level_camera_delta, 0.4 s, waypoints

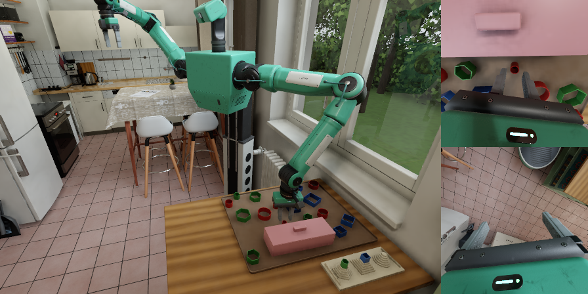R -554 48 1289, 0 100 0, 75 0 -66, 110. L 255 703 721, 0 100 0, -100 0 -1, 32. Base. Camera 757, -1 45 89, 100 2 0

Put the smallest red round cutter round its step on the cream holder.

R500500500500500500500 L500528498 B500500500
